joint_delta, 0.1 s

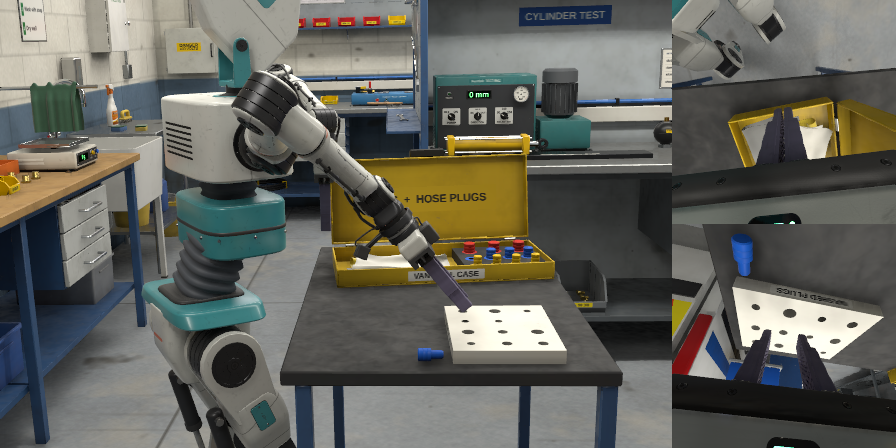R joints 52 127 -91 141 -152 36 -95, 287 -523 93, 55 -30 -78, 49 87 1, 39. L joints 109 21 -106 123 101 -73 69, 310 45 125, 0 0 -100, 49 87 0, 3. Torso joints 369. Base. Camera -621 -1687 576, 47 85 -22, 87 -49 -3

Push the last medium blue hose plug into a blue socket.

R559571393516459479479500 L500499499501498501502504 T501 B500500500
